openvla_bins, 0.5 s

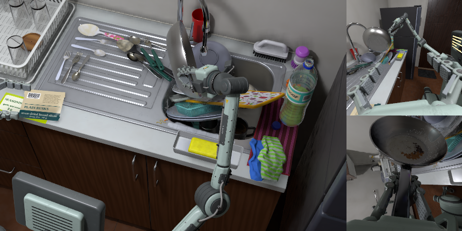R 29 -120 1587, -55 -17 82, 28 89 37, 20. L -445 -42 1551, 99 13 2, -8 68 -73, 116. Camera 1549, 1 -56 -83

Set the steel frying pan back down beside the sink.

135 126 127 128 121 132 0 128 128 128 128 128 128 255
